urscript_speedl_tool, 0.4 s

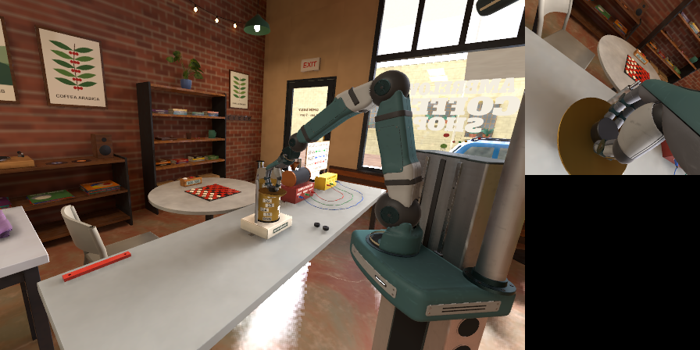R 57 281 996, -1 100 0, -65 -1 76, 30, tips 15 23 124, 21 68 125, 3 67 125. Base. Camera 550, 1 22 97, 100 -4 0

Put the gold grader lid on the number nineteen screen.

speedl(in_tool([-0.178, 0.047, -0.085, 0.00, 0.01, 0.34]), a=5)
rq_move(215)
set_thumb([0.000, 0.000, 0.000])
set_index([0.000, 0.000, 0.000])
set_middle([0.000, 0.000, 0.000])
set_base([0.000, 0.000, 0.000])
